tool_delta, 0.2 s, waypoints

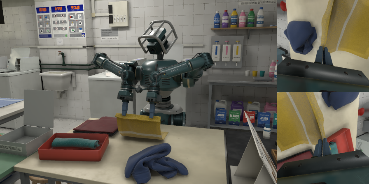R -83 399 1265, -10 94 -32, -30 -34 -89, 4. L 64 402 1221, -10 94 -33, 29 34 89, 4. Base. Camera 1397, 0 22 98, 100 2 0

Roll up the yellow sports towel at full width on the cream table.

R500515471491499500499 L500484471509500500499 B500500500
